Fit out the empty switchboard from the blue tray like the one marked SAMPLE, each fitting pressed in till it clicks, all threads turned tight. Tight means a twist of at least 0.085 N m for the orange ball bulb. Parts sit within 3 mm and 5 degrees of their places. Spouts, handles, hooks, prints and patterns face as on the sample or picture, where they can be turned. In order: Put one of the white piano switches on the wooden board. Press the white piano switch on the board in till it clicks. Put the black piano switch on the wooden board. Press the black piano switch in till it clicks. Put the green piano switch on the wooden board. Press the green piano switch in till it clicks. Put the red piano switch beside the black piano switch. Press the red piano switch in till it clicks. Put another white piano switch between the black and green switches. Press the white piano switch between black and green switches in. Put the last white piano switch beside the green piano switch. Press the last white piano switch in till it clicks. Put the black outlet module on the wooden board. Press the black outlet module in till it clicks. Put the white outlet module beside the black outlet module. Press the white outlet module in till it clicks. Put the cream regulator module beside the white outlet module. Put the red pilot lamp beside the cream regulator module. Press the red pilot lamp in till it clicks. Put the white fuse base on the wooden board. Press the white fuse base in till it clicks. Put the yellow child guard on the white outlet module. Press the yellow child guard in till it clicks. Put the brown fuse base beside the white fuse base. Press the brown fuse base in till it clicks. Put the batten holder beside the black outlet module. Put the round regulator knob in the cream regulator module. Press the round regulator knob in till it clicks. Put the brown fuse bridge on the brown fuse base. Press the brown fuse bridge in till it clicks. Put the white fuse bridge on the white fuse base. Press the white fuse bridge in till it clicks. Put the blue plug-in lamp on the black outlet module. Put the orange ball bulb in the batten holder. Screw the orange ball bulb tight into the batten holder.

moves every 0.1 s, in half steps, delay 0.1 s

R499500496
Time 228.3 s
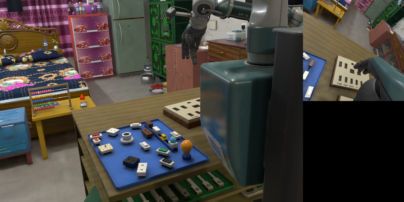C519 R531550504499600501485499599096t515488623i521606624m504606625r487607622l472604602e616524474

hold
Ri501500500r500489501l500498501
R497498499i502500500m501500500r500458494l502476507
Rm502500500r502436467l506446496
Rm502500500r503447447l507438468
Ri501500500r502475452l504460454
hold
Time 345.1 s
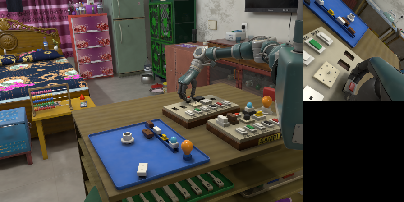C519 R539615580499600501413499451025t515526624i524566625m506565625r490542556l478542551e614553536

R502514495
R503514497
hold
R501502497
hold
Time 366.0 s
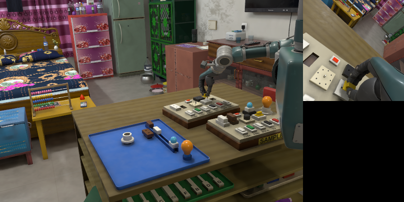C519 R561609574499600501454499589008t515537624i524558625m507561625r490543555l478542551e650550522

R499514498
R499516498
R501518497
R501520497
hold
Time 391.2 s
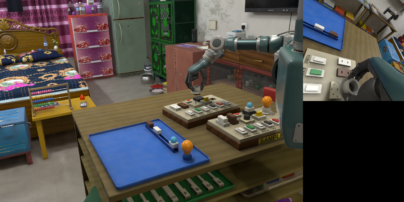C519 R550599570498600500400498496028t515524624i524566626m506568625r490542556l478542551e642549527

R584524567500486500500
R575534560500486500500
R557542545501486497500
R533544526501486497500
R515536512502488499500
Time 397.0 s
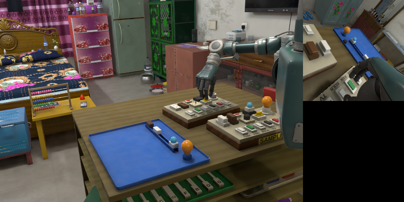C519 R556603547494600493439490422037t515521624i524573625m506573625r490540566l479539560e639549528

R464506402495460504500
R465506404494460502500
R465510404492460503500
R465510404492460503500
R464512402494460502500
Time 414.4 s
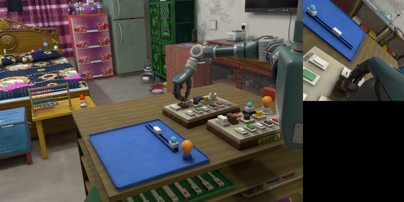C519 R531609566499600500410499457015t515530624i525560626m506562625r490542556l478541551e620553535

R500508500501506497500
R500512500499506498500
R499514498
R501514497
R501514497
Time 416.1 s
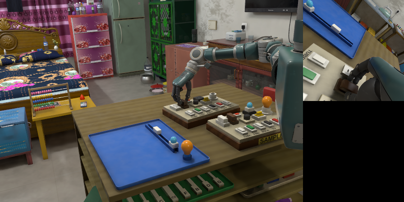C519 R531612566500600500408500460024t515526624i525565626m507566626r490542557l478541551e620553535

R469478490503500501500i500502500r500499505l501499505
R466494489r500500504
R478508491r500501503
R491522493r500500502l500500502
R499532496r500500502e492500503
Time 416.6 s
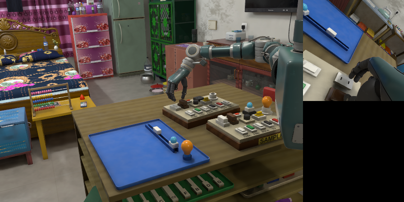C519 R525608564499600501408500460034t515522624i524571625m507571625r490540564l479540558e616554536

R502540499t500501500e492500503
R504550501l500500501
R504552501t501502501
hold
hold
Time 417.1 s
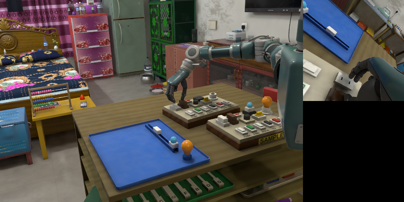C519 R525610564499600502408500461033t515523623i524571625m507571625r490540566l479539559e615553536

hold
hold
R501502496
R498462490
R486444473t500498502
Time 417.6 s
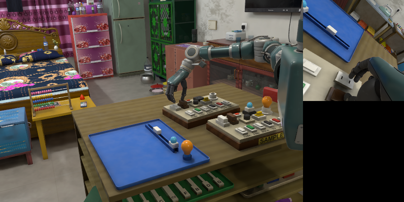C519 R525610565502600502408502460032t515524624i524571625m507571625r490540566l479539560e614553536

R479446448t500499500
R468468424
R457486411
R452500403
R449506400
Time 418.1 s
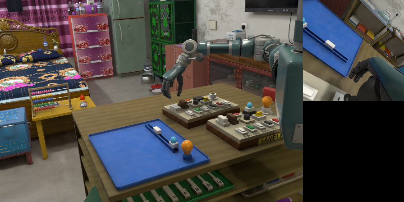C519 R518601552500600501408500460034t515523625i524571625m507571625r490540566l479539560e615552536

R450510399
R450516399
R451524401e459502504
R453530404e455500504
R459536415
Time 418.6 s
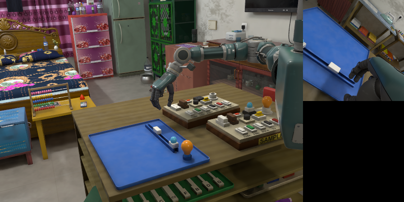C519 R506604530499600501408500460034t515522625i524571625m507571625r490540566l479539560e607554537

R466542429501502502500
R478542452
R490538472
R497524491
R501510496
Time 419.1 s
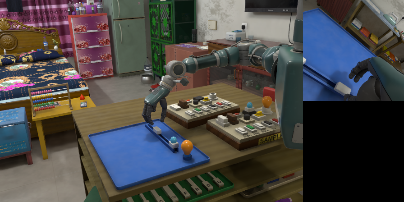C519 R497614513499600501408499461034t515522625i524571625m507571625r490540566l479539560e599556537

R501502497500500500500
R501500497
hold
hold
R502516499
R502534499
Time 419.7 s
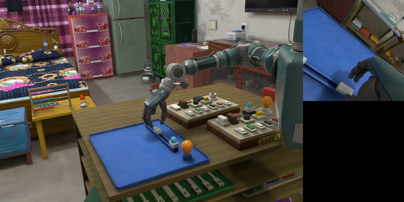C519 R497616512499600501408499461034t515522625i524571625m507571625r490540566l479539560e598556537

R502540499
R502530499t500504500i500497500m500497500
Rt500506500i500495500m500495500
Rm500495500
R501496497t500505500i500495500m500494500
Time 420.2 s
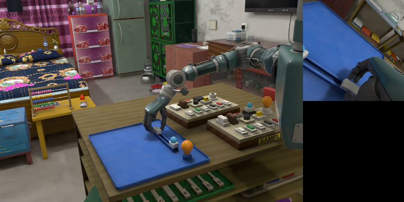C519 R497623513499600501408499461029t515525625i524569625m507569626r490540566l479539560e597558537

Rt500505500i500495500m500494500
Rt500505500i500495500m500494500
Rt500503500i500495500m500494500
Rt500503499i499499500m500498499
R501490497500498500500t500510497i499497499m499496498r500500499l500500499
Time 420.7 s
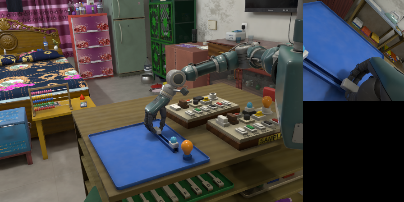C519 R497623513499600501408499461018t515530625i524563626m507562626r490540566l479539560e597558537

R502474499t501517495i499495498m499494497r500500497l501500497
R509454512t501519494i499492497m499491496
R519442534500498500500r500500497
R532442559500496500500i499491497m500490496r500500497l501500498
R542450580500494500500l500500498
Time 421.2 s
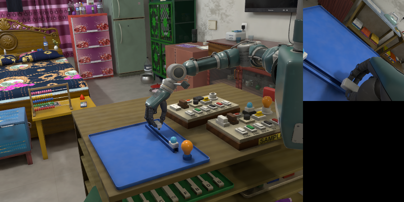C519 R498617514499600501408499460015t515532624i524562625m506562626r490540563l479539557e600556537

R549462593r500500497l500500498
R550470597500496500500r500500497l500500498
R550480597502496499500
R551486599502496499500t502518494r500501497l500501498
R547492596500496500500
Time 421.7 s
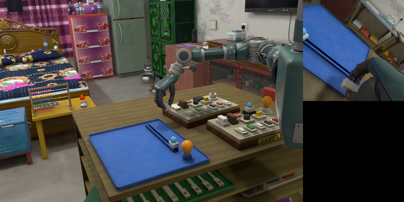C519 R510606539499600501410499456015t515531625i524562625m507562626r490540559l479539554e611554537

R545498588500496500500
R536506570502496499500r499501499l500501499
R527514550502496499500
R516516526
R508510510500498500500r500501499l500501499
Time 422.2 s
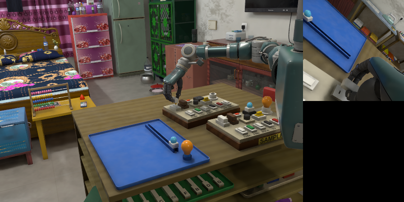C519 R520607558499600501412499453015t515532624i524562625m507562626r490541557l478541552e613554537

R502504499
hold
R501500497502500499500
R501498497
hold
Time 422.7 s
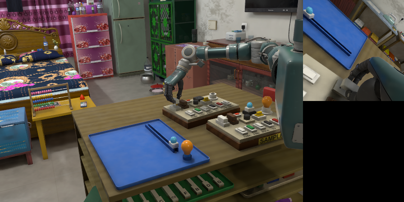C519 R521609561499600501412499452015t515532624i524562625m507562626r490542556l478542551e613554537

hold
hold
R501504497e498496501
R501510497e498498501
R501514497e496498501
R501514497
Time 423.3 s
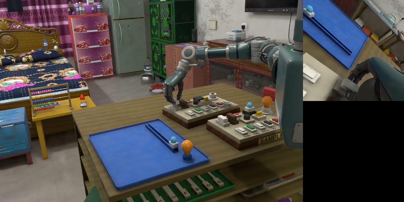C519 R521610561499600501412500452015t515532624i524562625m507562626r490542556l478542551e613554537

R501512497
R501514497
hold
hold
hold
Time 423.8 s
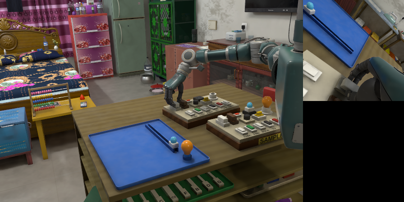C519 R521613561499600501412500452015t515532624i524562625m507562626r490542556l478542551e612554537

R501498497t501514496i499494498m499493497r500501500
R501496497t500505499i499498500m500497499
Rt500499500i500501500m500501500r500499500
R501496497t500499500i500501500m500501500r500499500
R501496497t500498500i500502500m500502500
R501492497t500498500i500502500m500502500
R501480496t500495500i500506500m500506500r500500501l500499501
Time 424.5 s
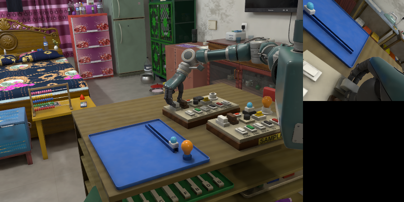C519 R521613561499600501412500452019t515529625i524564625m507564626r490542556l478542551e612554537

R498470494t500493500i500506500m500507500r500498503
R484470491t500495500r500499506l501498505
R469480486r500499504l501499503
R467496484498500501500r500500503l501498506
R476510487r500500502
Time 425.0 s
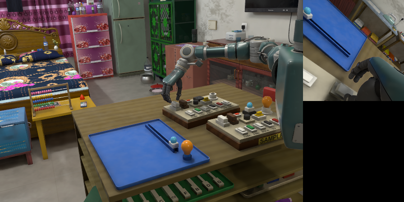C519 R518608560499600501412500452033t515523625i524570625m507571626r490540561l479540555e610554537

R492524495l500499504
R499532498r500500502
R504542499r500500502
R504552501m499500499r500500502
R504552501t500501500r500500502
